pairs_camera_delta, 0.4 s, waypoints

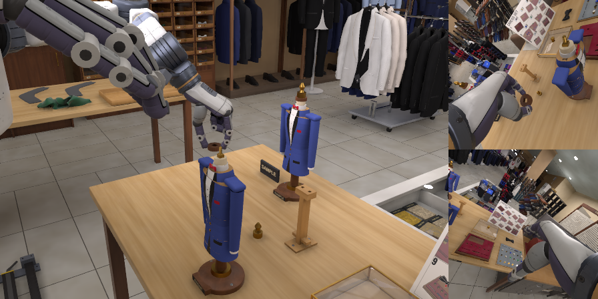R -105 -12 254, 31 82 49, 88 -44 16, 96, tips 15 -12 123, 21 106 124, 4 106 125, -13 107 122, -28 104 102. L -22 -15 893, 0 91 41, -99 -5 12, 16, tips 15 -25 125, 15 -68 125, 7 -44 65, -10 -42 58, -21 -41 53. Camera 1458, 0 -92 -40

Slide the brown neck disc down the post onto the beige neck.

R: position x=+0 y=+1 z=+0 rotation rx=+0.0 ry=-0.1 rz=+0.0 thumb thumb_x=+0 thumb_y=+0 thumb_z=+0 | L: position x=+10 y=-28 z=-110 rotation rx=-0.3 ry=+11.9 rz=+5.2 grip=-15 thumb thumb_x=+1 thumb_y=-9 thumb_z=-2 index index_x=+1 index_y=+7 index_z=-1 middle middle_x=+0 middle_y=+0 middle_z=+0 ring ring_x=+0 ring_y=+0 ring_z=+0 little little_x=+0 little_y=+0 little_z=-1
